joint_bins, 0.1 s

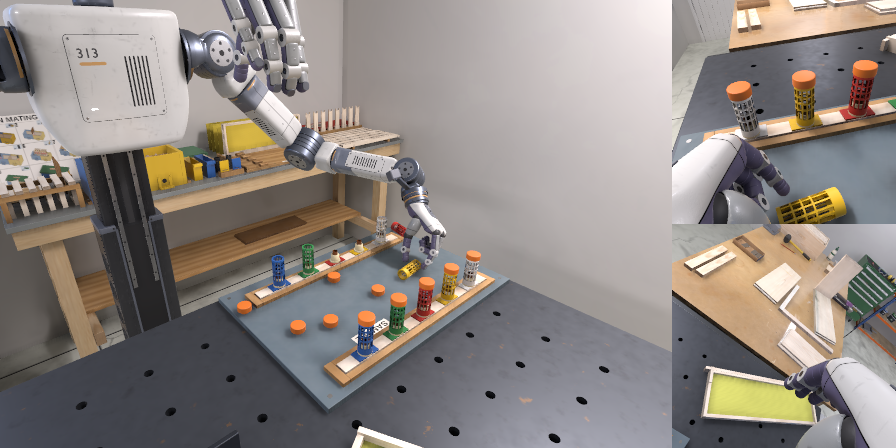R joints 112 10 -88 73 -104 85 -116, 633 30 1337, 0 0 -100, 100 0 0, 96, tips 15 -12 123, 21 106 124, 4 106 125, -13 107 122, -28 104 102. L joints 8 41 8 73 74 -57 -10, 545 457 901, 7 -50 -87, -99 -13 0, 21, tips 15 -22 125, 15 -72 125, 6 -44 74, -10 -40 66, -21 -39 60. Torso joints 833. Base. Camera 1039 -214 1378, -69 59 -43, 65 76 1

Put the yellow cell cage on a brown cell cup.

128 128 128 128 128 128 128 255 128 128 128 128 128 128 128 128 128 128 128 128 128 128 128 129 127 128 126 128 129 126 39 128 126 128 128 130 128 128 128 128 128 128 128 128 128 128 128 128 128 128
